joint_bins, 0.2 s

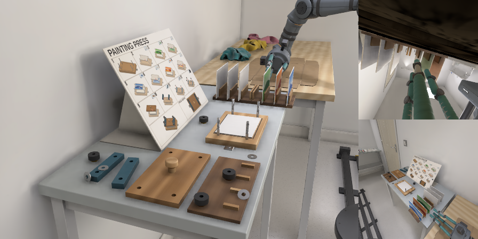R joints 26 13 87 69 12 119 -81, 533 -32 68, 2 99 -14, -51 -11 -85, 36. Torso joints 731. Base. Camera 372 1311 416, 35 -86 -37, -93 -37 -2

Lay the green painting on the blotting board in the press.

121 130 126 137 136 119 128 72 128 128 128 128
